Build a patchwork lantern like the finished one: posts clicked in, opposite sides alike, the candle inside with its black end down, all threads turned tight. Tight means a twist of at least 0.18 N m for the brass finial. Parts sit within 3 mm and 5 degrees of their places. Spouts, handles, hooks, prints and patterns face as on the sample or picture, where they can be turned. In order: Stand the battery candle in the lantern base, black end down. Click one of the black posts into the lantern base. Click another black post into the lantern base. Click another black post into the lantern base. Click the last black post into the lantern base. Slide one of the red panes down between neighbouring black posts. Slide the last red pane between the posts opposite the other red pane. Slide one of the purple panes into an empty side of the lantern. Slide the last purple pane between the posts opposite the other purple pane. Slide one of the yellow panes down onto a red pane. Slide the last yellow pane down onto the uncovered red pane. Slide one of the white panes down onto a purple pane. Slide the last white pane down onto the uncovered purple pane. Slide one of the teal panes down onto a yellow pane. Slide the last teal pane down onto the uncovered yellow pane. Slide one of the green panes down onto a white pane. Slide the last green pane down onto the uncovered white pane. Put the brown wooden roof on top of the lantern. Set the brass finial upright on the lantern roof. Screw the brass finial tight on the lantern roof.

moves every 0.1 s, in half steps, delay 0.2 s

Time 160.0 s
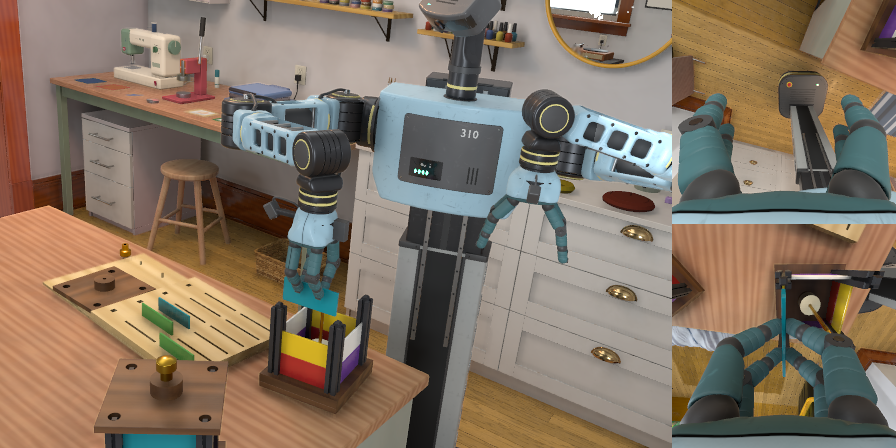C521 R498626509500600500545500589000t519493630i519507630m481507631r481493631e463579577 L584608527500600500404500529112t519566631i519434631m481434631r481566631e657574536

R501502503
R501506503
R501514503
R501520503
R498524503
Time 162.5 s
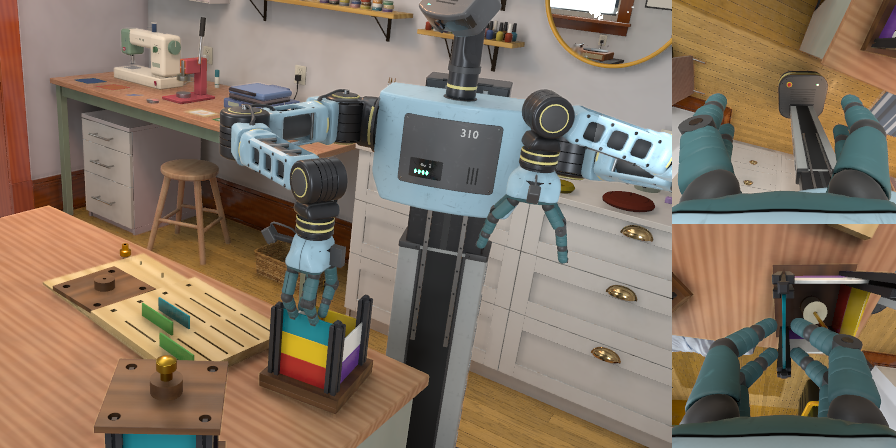C521 R497634509500600500545500589013t519486631i519515631m481515631r481485631e462582578 L584608527500600500404500529112t519566631i519434631m481434631r481566631e657574536

R423480560500512500500
R407504572500514500500
R401522575502512501500e442504587
R401534578503512499500
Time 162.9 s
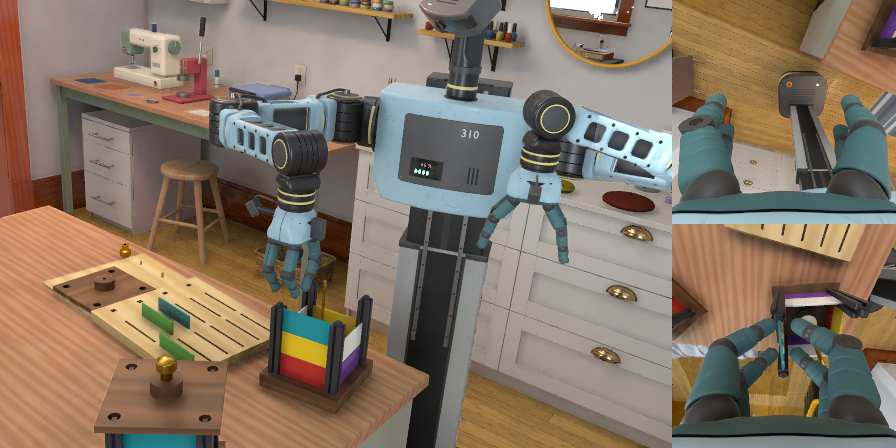C521 R487628517500600499550501586014t519485631i519515631m481515631r481485631e456580584 L585608527500600500404500529112t519566631i519434631m481434631r481566631e657574536

R402540576503510499500
R405542575502510501500
R406546573502510501500
R407548572500510500500
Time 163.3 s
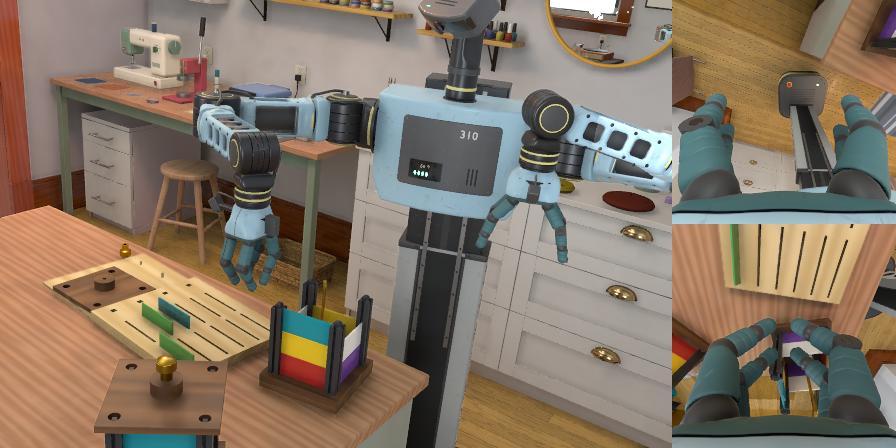C521 R467635532500600499557500582014t519485631i519515631m481515631r481485631e444583605 L584608527500600500404500529112t519566631i519434631m481434631r481566631e657574536

R407550572500510500500
R407552572502510501500
R410554571502510501500
R414558567501510503500
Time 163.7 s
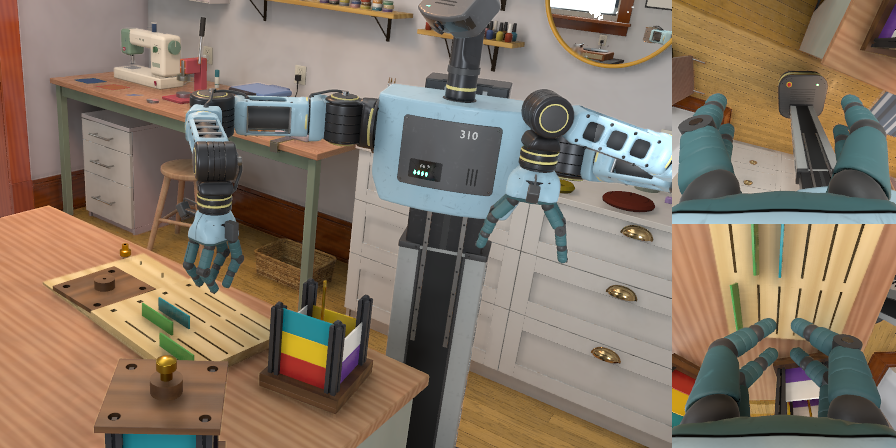C521 R452643543501600499562500579014t519485631i519515631m481515631r481485631e441585617 L584608527500600500404500529112t519566631i519434631m481434631r481566631e657574536

R423558560499510502500
R442552546499508502500
R465542531500506500500
R485524514
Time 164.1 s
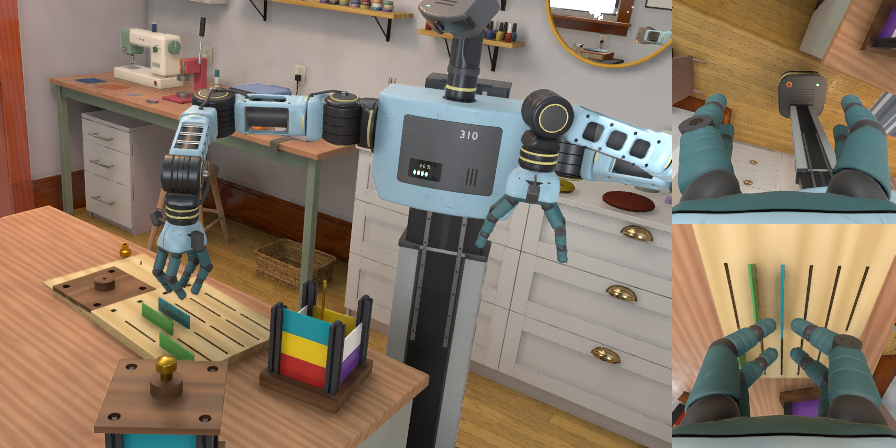C521 R436654554500600500566500575014t519485631i519515631m481515631r481485631e440587629 L584608527500600500404500529112t519566631i519434631m481434631r481566631e657574536

R497510505
hold
hold
hold
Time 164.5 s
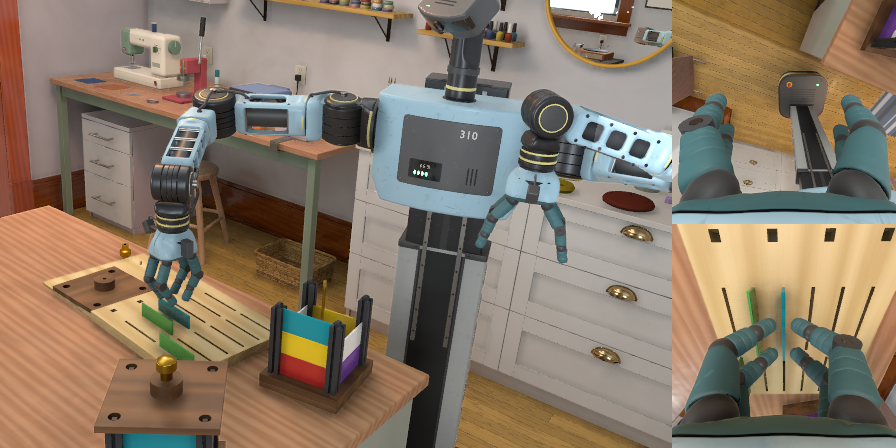C521 R433659557500600500568500574014t519485631i519515631m481515631r481485631e440587632 L584608527500600500404500529112t519566631i519434631m481434631r481566631e657574536

hold
hold
R504498500
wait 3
R502516501
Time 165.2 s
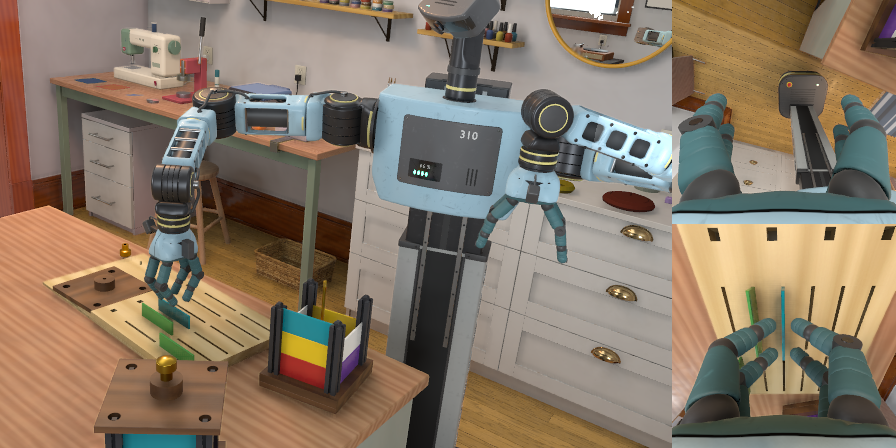C521 R433659557500600500568500573014t519485631i519515631m481515631r481485631e440588632 L584608527500600500404500529112t519566631i519434631m481434631r481566631e657574536

R502532501
R502538501e499500486
R499530502t500506500i500496500m500494500r500505500
R502516501
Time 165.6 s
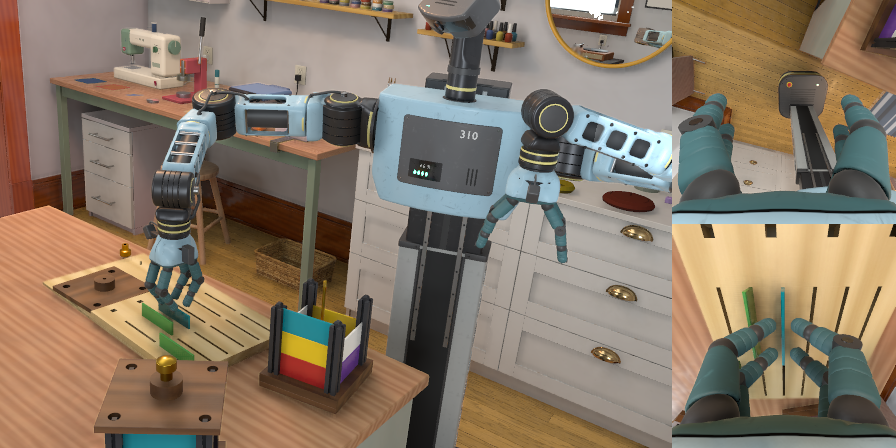C521 R433663557500600500568500574014t519485631i519515631m481515631r481485631e440588631 L584608527500600500404500529112t519566631i519434631m481434631r481566631e657574536

R502508501t500506500i500496500m500494500r500505500
Rt500506500i500496501m500494500r500505500
R502500501t500506500i500496500m500494500r500505500
Rt500501500i500495500m500499500r500505500
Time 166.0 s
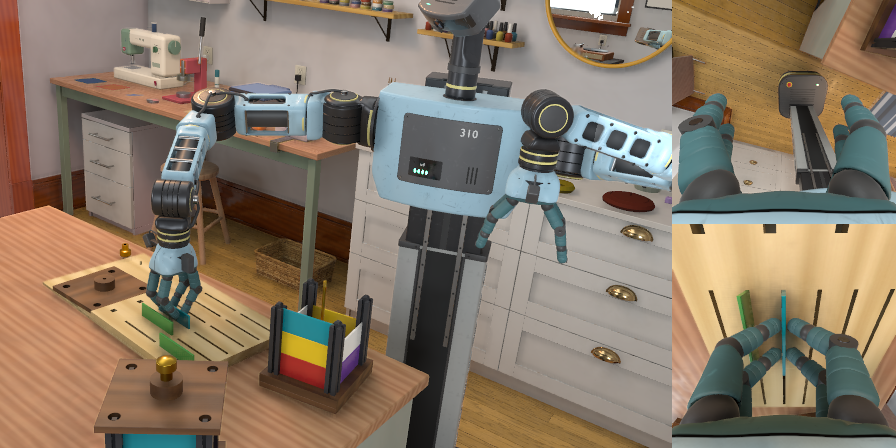C521 R433666557500600500568500574004t519491631i519511631m481509632r481490631e440588630 L584608527500600500404500529112t519566631i519434631m481434631r481566631e657574536

Rt500502499i500499500m500497499r500502500
Rt500510495i500487494m500485493r500513494
R501496503t500518491i500477487m500474485r500523486
R501476503t500522487i500469480m500467478r500531479
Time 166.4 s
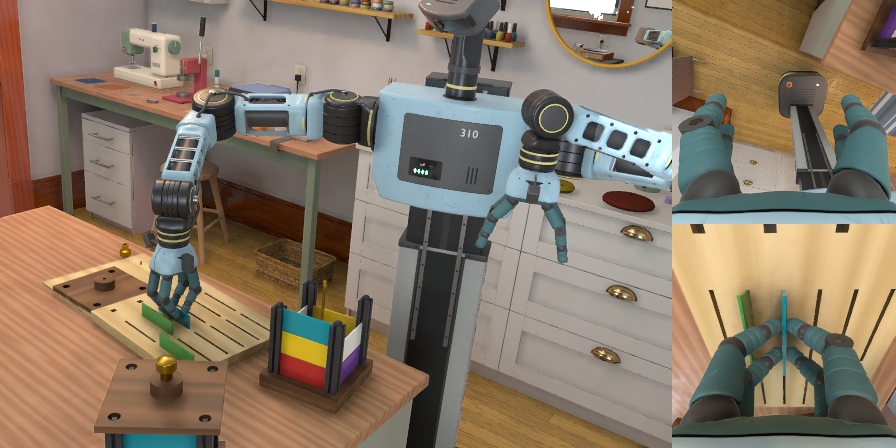C521 R433666557500600500568500574001t519492632i519509632m481509632r481492632e440588630 L584608527500600500404500529112t519566631i519434631m481434631r481566631e657574536

R504448500
R518420496501498503500i500471481r500529481
R536404493501494503500
R562402484500492500500
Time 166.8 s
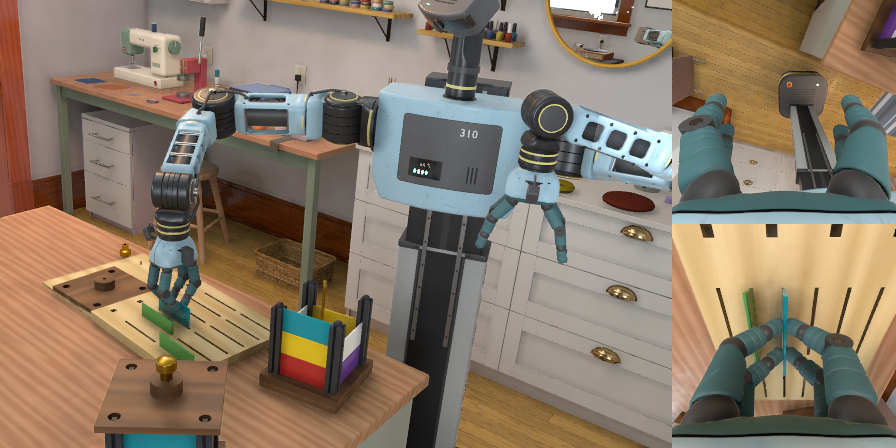C521 R434658556500600500568500574000t519494631i519508631m481507632r481494631e440587631 L584608527500600500404500529112t519566631i519434631m481434631r481566631e657574536

R583408475501490498500
R599420471501488498500
R607428468500488500500
R613436467500490500500
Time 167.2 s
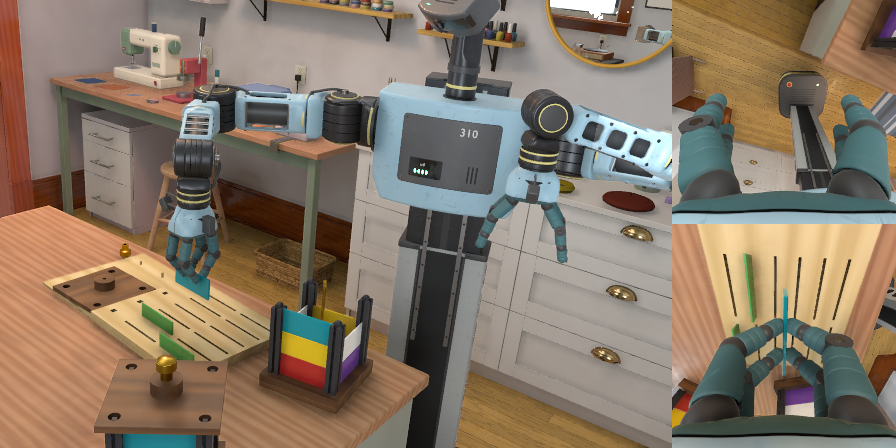C521 R447642552500600500563501578000t519494631i519508631m481507632r481493631e440585629 L584608527500600500404500529112t519566631i519434631m481434631r481566631e657574536

R617442467501490498500
R620446466501490498500e511480424
R620448466501490498500
R621450465500490500500
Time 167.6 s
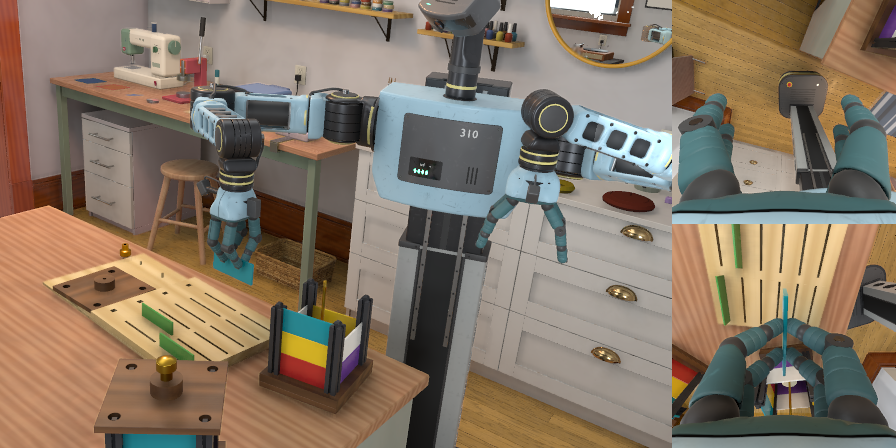C521 R467631546499600500558501581000t519494631i519508631m481507632r481493631e441583618 L584608527500600500404500529112t519566631i519434631m481434631r481566631e657574536

R621454465501490498500
R621460465501490498500
R623470466499488497500
R617486467498488499500t500519489i500470480m500468478r500529480
